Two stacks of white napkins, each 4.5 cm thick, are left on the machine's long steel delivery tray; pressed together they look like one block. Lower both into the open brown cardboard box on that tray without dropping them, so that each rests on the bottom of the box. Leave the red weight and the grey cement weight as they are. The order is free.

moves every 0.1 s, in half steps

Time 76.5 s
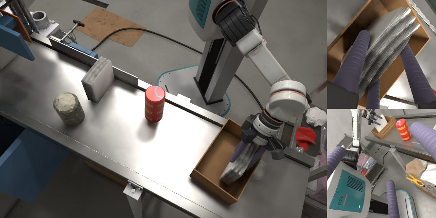C560 R475621480543524413416475452116e496623619 L574687311470587460415457470055e648700381

L503520503
L503508503
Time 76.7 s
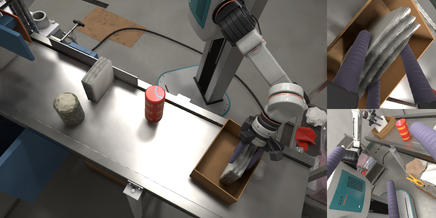C560 R475621480543524413416475452116e496623619 L574689311470587460415457470056e648702382

hold
hold
hold
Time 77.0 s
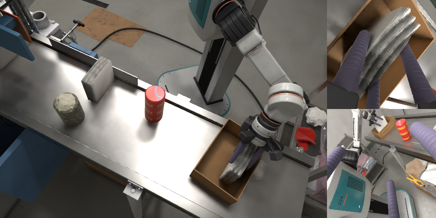C560 R475621480543524413416475452116e496623619 L574689311470587460415457470056e648702382

L501498502500498500525
hold
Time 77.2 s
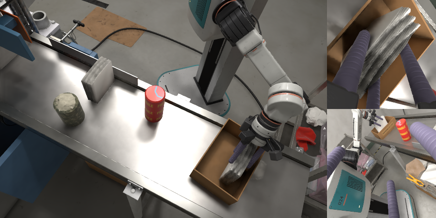C560 R475621480543524413416475452116e496623619 L574689311470587460415457470056e648702382

L501498502500500500500
hold
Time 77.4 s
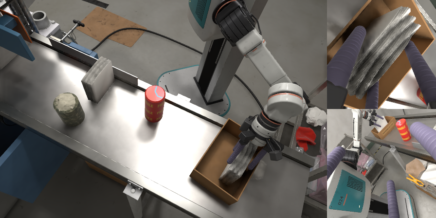C560 R475621480543524413416475452116e496623619 L574689311470587460415457470080e648702382

hold
hold
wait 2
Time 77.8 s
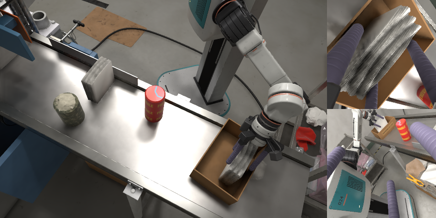C560 R475621480543524413416475452116e496623619 L574689311470587460415457470081e648702382

L504484507
L505466512
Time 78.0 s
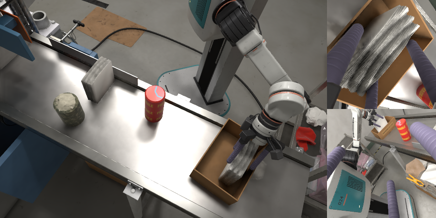C560 R475621480543524413416475452116e496623619 L575687312470587460415457470081e648701382

L506442519
L504426526e510444481
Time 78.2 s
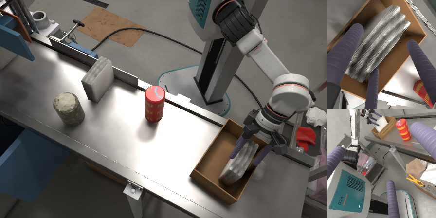C560 R475620480543524413416475452116e496623619 L575680314470587460415457470081e650696381

L487422540e506438476
L467428550499502498535
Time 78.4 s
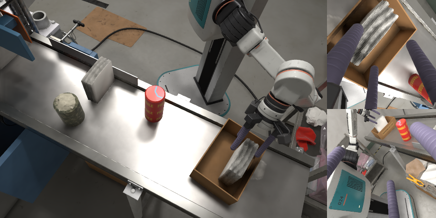C560 R475621480543524413416475452116e496623619 L573672319470587460415457470081e651689378

L445446555499506496500
L426464558498510494500
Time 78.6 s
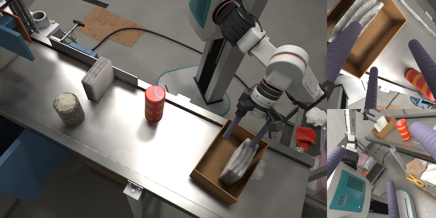C560 R475620480543524413416475452116e496623619 L566667325471587460413458473100e650682375

L419478559496514493500
L418484561496516493500
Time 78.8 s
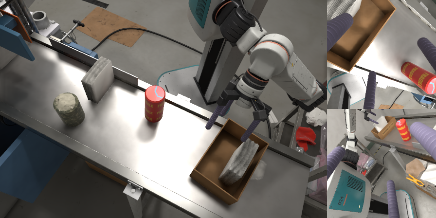C560 R475621480543524413416475452116e496623619 L556665331472587460411461478116e647676371

L418486561495518491500
L418488561495520491500
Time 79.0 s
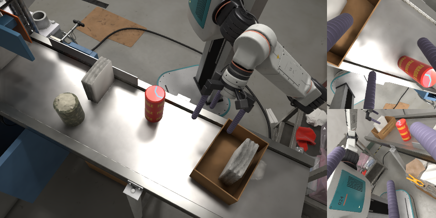C560 R475621480543524413416475452116e496623619 L546664338472588460408464486116e642671366

L416488559495520491500
L416488559495520488500
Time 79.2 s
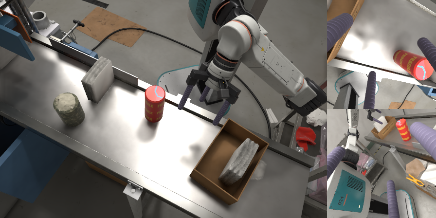C560 R475621480543524413416475452116e496623619 L537663344473588461406468493116e635666361

L418490561495520488500
L418492561495520491500
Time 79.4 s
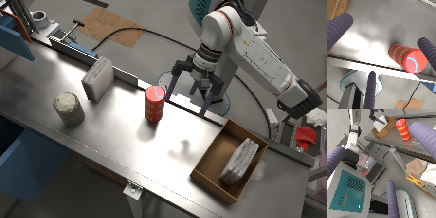C560 R475621480543524413416475452116e496623619 L527662351474588461404472501116e625661356

L416492559495520491500
L416492559495520491500
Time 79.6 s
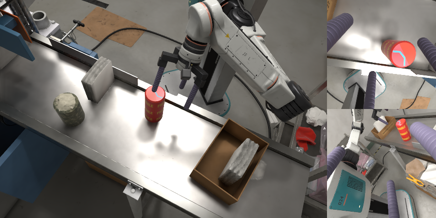C560 R475621480543524413416475452116e496623619 L518661357475589462403476509116e613658352

L416492559495520491500
L416492562495520491500e393464489
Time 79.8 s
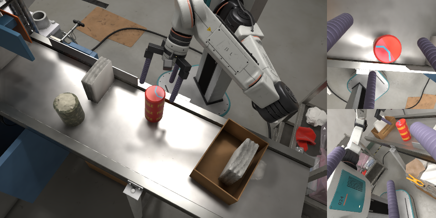C560 R475621480543524413416475452116e496623619 L508661363475589462403481517116e601656349

L418494561494520490500e404450499
L416492562494520490500e405446506
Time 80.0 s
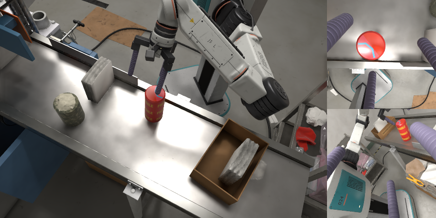C560 R475621480543524413416475452116e496623619 L498661370477589462404486525116e590650349

L416496562495520491500e408448513
L416498559495520491500e415450518
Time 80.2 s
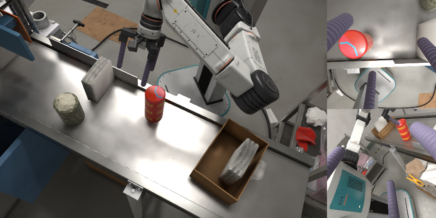C560 R475621480543524413416475452116e496623619 L488660376478590461406490532116e580644350

L418500558495520491500e413452525
L418502558495520491500e413458530
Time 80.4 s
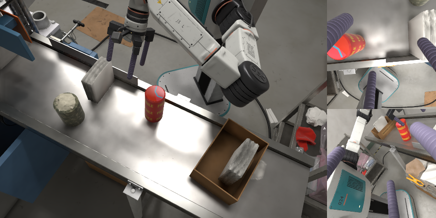C560 R475621480543524413416475452116e496623619 L479661382479590461408495539116e570638353

L418506558496518493500e412470533
L416510556499514496500
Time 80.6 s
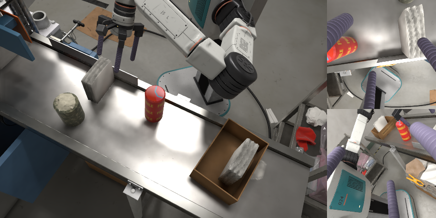C560 R475621480543524413416475452116e496623619 L469661389479590461410499544116e560634357

L420518551500510497500
L430526542499506498500
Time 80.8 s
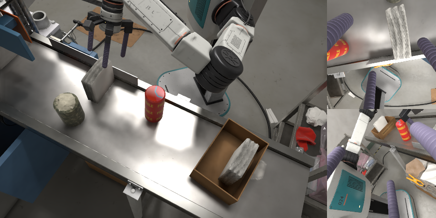C560 R475621480543524413416475452116e496623619 L460664394480590461412501547116e551633361

L453528528
L475526511
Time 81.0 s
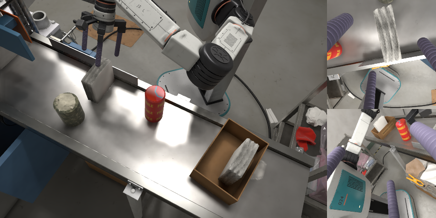C560 R475621480543524413416475452116e496623619 L456667397480590461412501547116e545633363

L492516499
hold
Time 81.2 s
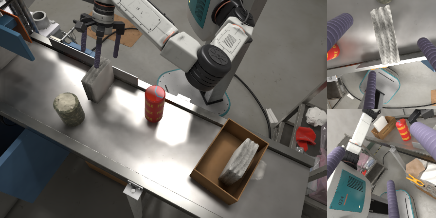C560 R475621480543524413416475452116e496623620 L455669397480590461412501547116e544635363

hold
hold
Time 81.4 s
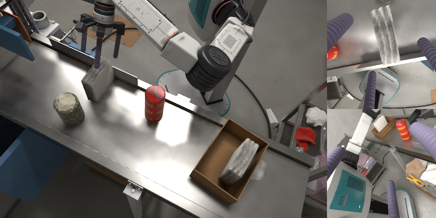C560 R475620480543524413416475452116e496623620 L455669397479590461412500548116e544635363

hold
hold
hold
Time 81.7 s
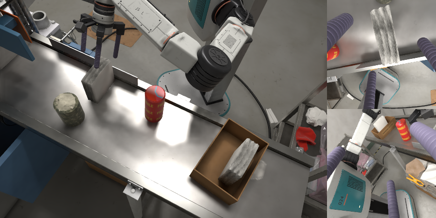C560 R475621480543524413416475452116e496623620 L455669397479590461412500548116e544635363

L503500497
hold
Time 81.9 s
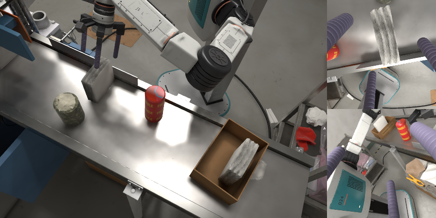C560 R475621480543524413416475452116e496623620 L455669396479590461412500548116e544635363

L504498499
hold
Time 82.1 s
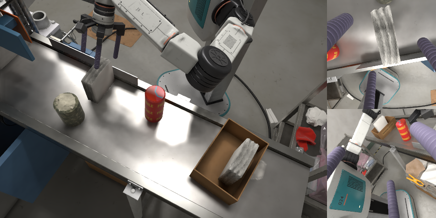C560 R475621480543524413416475452116e496623619 L455669396479590461412500548116e544635363

hold
L500512497
